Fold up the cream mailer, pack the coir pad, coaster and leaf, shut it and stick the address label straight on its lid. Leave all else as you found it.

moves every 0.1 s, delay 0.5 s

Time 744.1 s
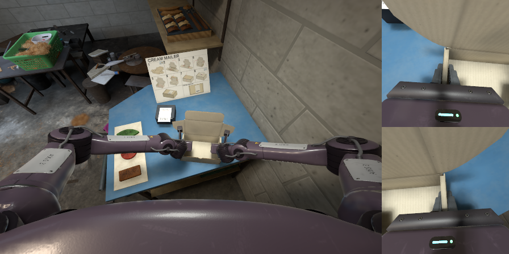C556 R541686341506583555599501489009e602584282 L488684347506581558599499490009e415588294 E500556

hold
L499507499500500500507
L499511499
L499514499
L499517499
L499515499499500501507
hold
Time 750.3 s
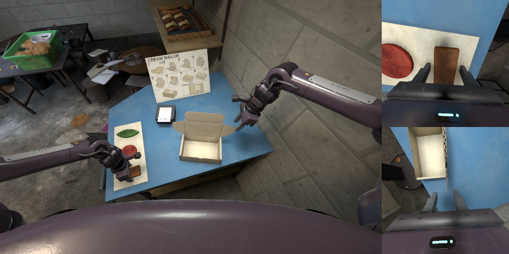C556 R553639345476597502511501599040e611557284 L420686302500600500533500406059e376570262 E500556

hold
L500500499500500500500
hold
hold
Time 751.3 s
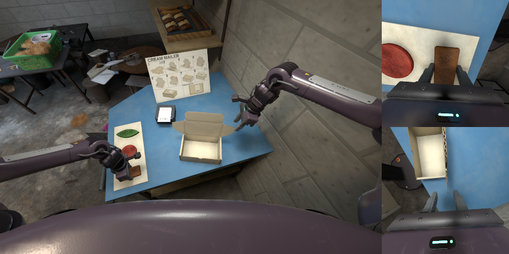C556 R554639345476597502511501599040e612557284 L421684303500600500533500405055e376569262 E500556

L544485529500511500500
L544484529500511500500
L545484528500511501500
L545485528501510500500
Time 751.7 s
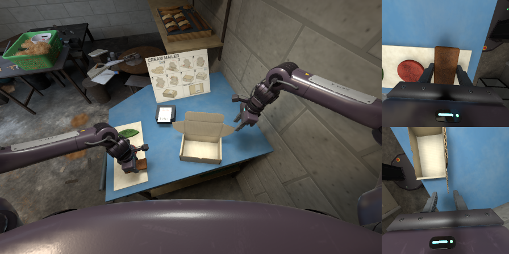C556 R554639345476597502511501599040e612557284 L432675310500600500523500403055e379569268 E500556

L547488523501509500500e541493534
L548491516500508500500e544490532
L551493509500505500500e546489528
L554497501500503500500e548495522
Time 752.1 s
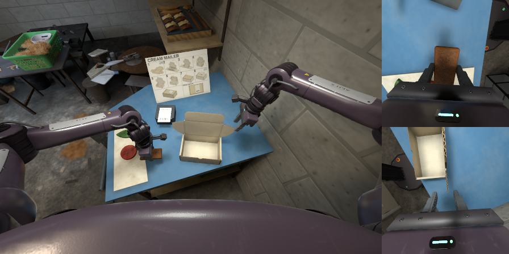C556 R553639345476597502511501599040e611557284 L454668325500600500504500400055e395573288 E500556

L554498498e550500517
L554499496501501500500e551496514
L553502497501502499500e551497510
L550506498e551503504
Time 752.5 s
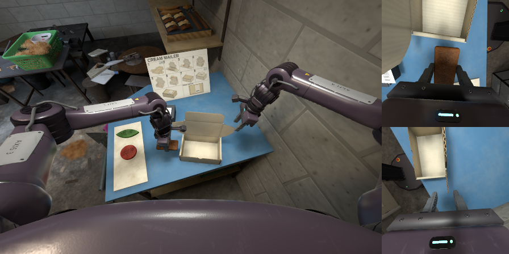C556 R553639345476597502511501599040e611557283 L475664332500600500493500400055e413569301 E500556

L540516499
L528526499
L515535499
L506539499
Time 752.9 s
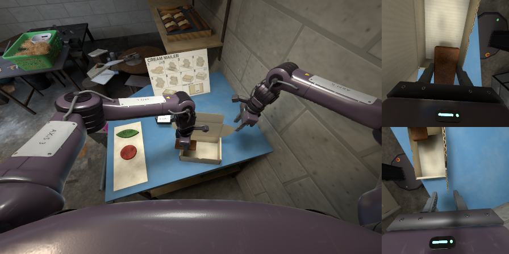C556 R553639345476597502511501599040e611557284 L499664332500600501490501400055e435568307 E500556

L501536499
L499528499501501500500
L498515499
L498504499500500500500
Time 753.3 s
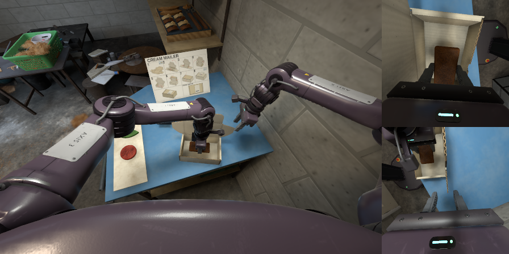C556 R553639345476597502511501599040e610557284 L512673332500600500490500401055e448572306 E500556

hold
hold
hold
hold
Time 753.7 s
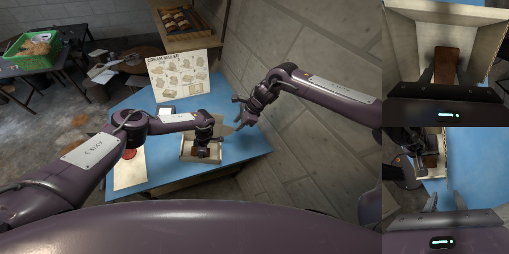C556 R553639345476597502511501599040e611557284 L513687332500600501489501401055e456580302 E500556

L498499498
hold
L498499498
hold
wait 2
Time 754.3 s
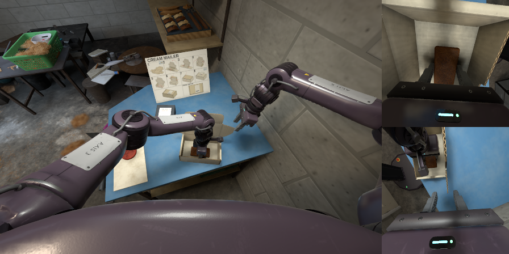C556 R553639345476597502511501599040e611557284 L513688332500600500489500401055e457581301 E500556

L499500499500500500529
hold
hold
hold
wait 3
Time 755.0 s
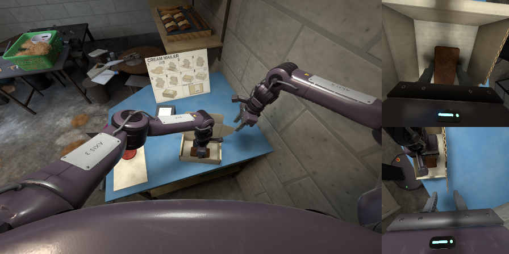C556 R553639345476597502511501599040e611557284 L513688332500600500489500401055e456581301 E500556

hold
L498487498
L497466498
L493455498
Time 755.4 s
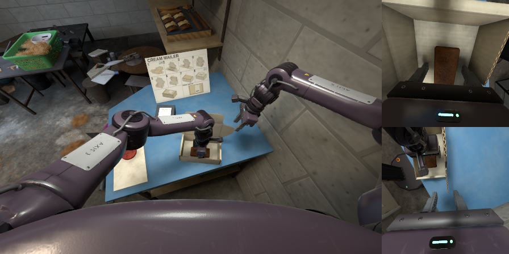C556 R553639345476597502511501599040e611557284 L513688332500600500489500401084e456581301 E500556

L487457497
L477465497500499500500
L467474498500498500500
L458484499499496500500
L452492500499494500500
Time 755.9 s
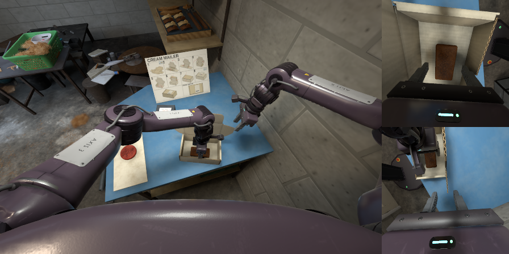C556 R553639345476597502511501599040e611557284 L512676331500600501489501401084e450575305 E500556

L448498500500492500500
L447500500500491500500
L448502500500489500500
L448504500500486500500
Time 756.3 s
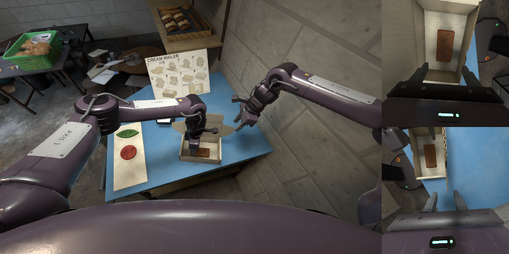C556 R553639345476597502511501599040e611557284 L499665331500600501493501400084e434570307 E500556

L448506499499482500500e465498483
L449508499500479500500e468498482
L449509499500477500500e470500480
L449510497500476500500e473501479
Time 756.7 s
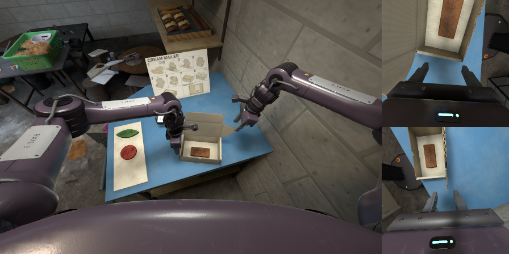C556 R553639345476597502511501599040e611557284 L477664332500600501507501400084e414569301 E500556

L448509498500476500500
L449509498500476500500
L449510498500475500500
L449510498500475500500
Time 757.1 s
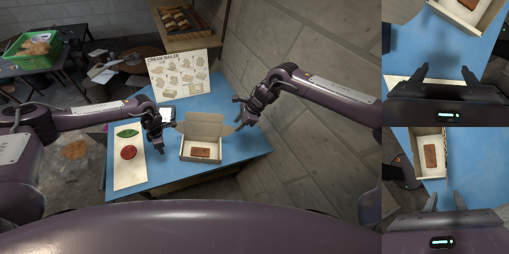C556 R553639345476597502511501599040e611557284 L457667332500600501532501405084e402568295 E500556

L449510498500476500500
L450509498500476500500
L461507498500481500500
L482503499e498497498
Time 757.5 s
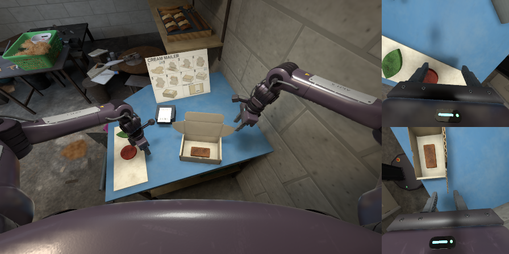C556 R553639345476597502511501599040e612557284 L432672332500600500568500427084e388568282 E500556

hold
L502498500501500501500
hold
hold
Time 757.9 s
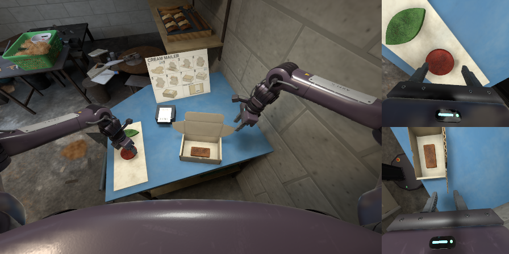C556 R554639345476597502511501599040e612557284 L413676331500600500588500452084e383568276 E500556

L500504499499500500524
L500509500
L501514501
L501518500
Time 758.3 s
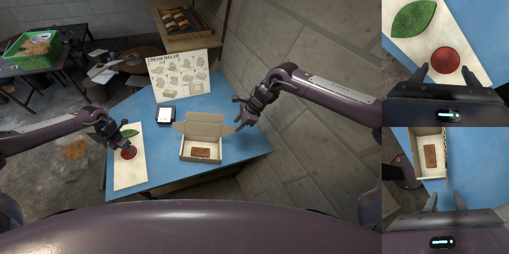C556 R553639345476597502511501599040e611557284 L410677331499600500590501456084e382567275 E500556

L501518499
L500513498
L500507498
hold
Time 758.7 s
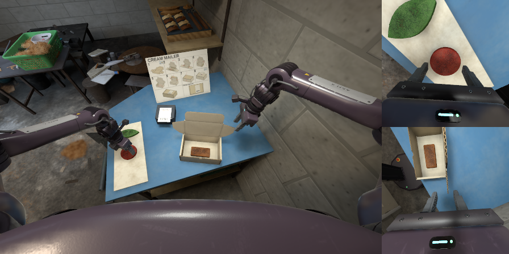C556 R554639345476597502511501599040e612557284 L410681332500600499590500456101e384569276 E500556

hold
hold
hold
hold
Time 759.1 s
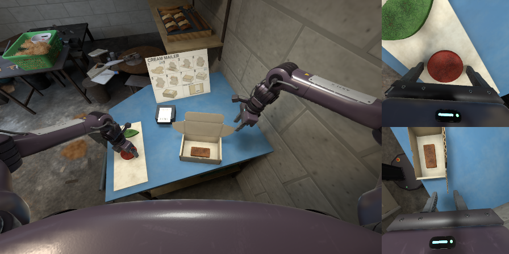C556 R553639345476597502511501599040e612557284 L410687332500600499590500456108e386572277 E500556

L501498500
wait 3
L501499499500500500460
L501499499500500500460
L500499499500500500460
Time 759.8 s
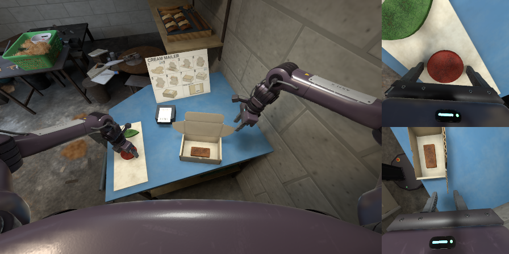C556 R554639345476597502511501599040e612557284 L411687332499600499590500456108e386572277 E500556

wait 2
L500500499501500500460
L500500499501500500490
L500500499500500500490
L500500499500500500490
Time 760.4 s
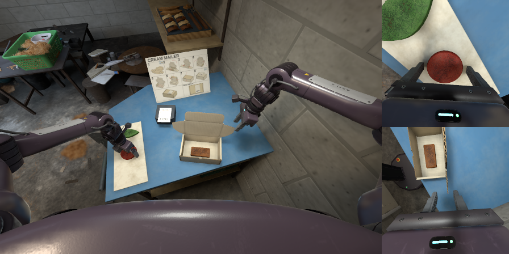C556 R553639345476597502511501599040e612557284 L411687332500600499590500456104e386572278 E500556

hold
hold
hold
hold
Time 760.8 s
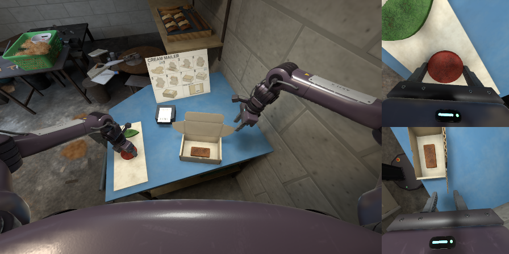C556 R553639345476597502511501599040e611557284 L411687332500600500590500456088e386572278 E500556

L506486499500499500500
L514474499500498500500
L527473500500496500500
L539479499500494500500
L547482501500492500500e514501517
L551484501500492500500e519504521
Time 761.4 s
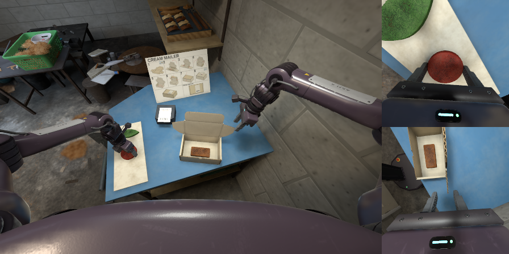C556 R554639345476597502511501599040e612557284 L412685332500600500590500456088e385572277 E500556

L552485501500492500500e522506522
L552485500500491500500e524506522
L552484500500491500500e527505523
L552485499500492500500e530504523
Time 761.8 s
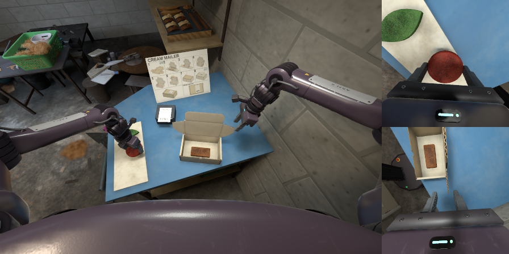C556 R554639345476597502511501599040e612557284 L424676332500600500593500463088e386570279 E500556

L552487499500493499500e533498525
L552490500500494499500e537492527
L552494499500496500500e542493526
L552496498500498500500e544499521
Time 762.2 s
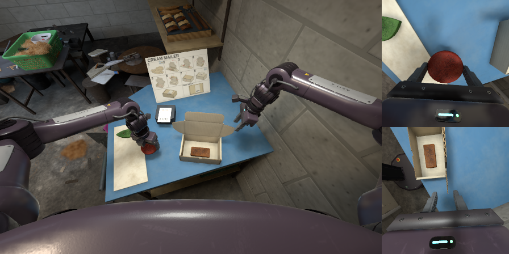C556 R553639345476597502511501599040e611557284 L450668333499600500597501477088e396572289 E500556

L553498497500498500500e546504516
L553499497e547505512
L552500497
L550502498501499499500
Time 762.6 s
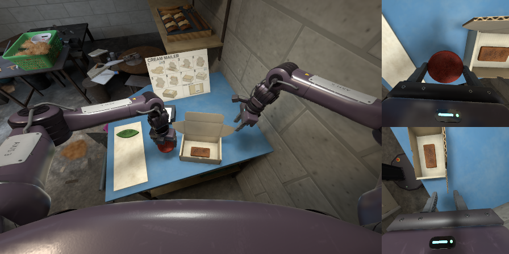C556 R553639345476597502511501599040e611557284 L470664333500600500599500485088e407571297 E500556

L543510499
L535519499
L523529499500500500500
L511535500
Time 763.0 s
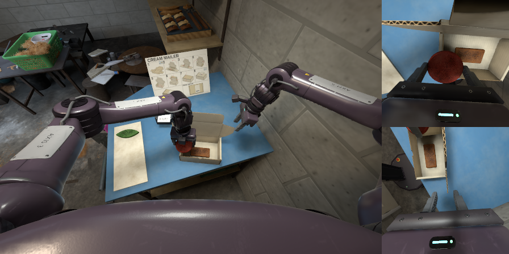C556 R553639345476597502511501599040e611557284 L493664332499600499599500488088e426572305 E500556

L503533499
L499526499
L498514499
L499504499
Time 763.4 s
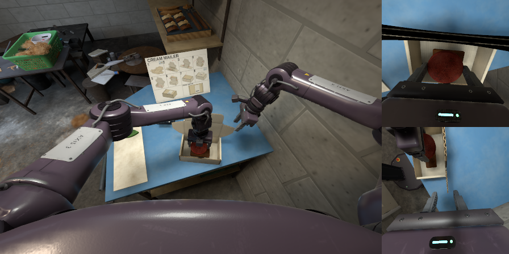C556 R553639345476597502511501599040e611557284 L512672332499600499599500489088e449577304 E500556

hold
hold
hold
hold
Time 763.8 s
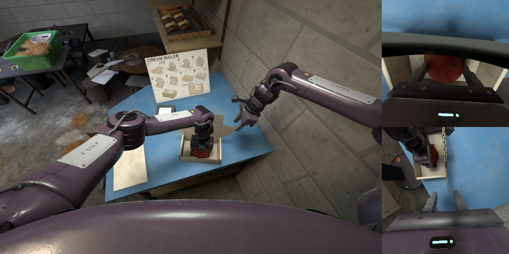C556 R553639345476597502511501599040e611557284 L513684332500600500599500489088e454582301 E500556

L498499498
hold
L498500498
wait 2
L498500499500499500514
hold
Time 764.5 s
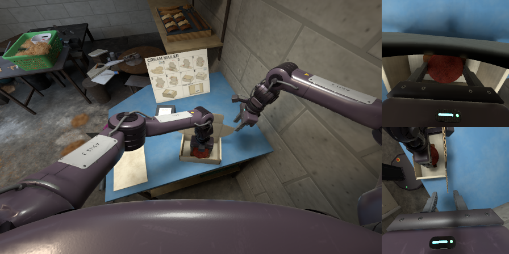C556 R553639345476597502511501599040e611557284 L513684332500600500599500489088e454582301 E500556

hold
hold
hold
hold
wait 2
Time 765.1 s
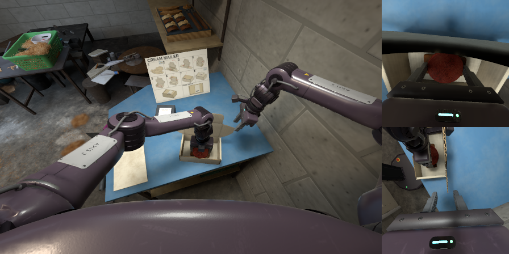C556 R553639345476597502511501599040e611557284 L513684332500600499599500490088e454582301 E500556

L498487498
L496468497
L490458497500501500500
L481461497
L470471497500502500500
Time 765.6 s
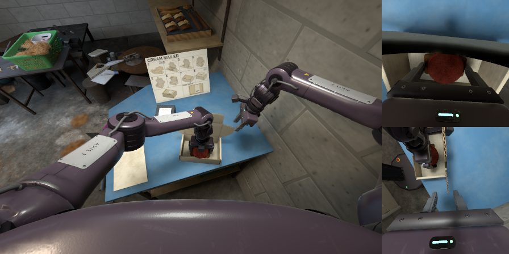C556 R553639345476597502511501599040e611557284 L513684332500600500599500490102e454582301 E500556

L460482498500504500500e463484505
L452490500500505500500e460480503
L448496500499507500500e457485497
L448499501499509500500e460491493
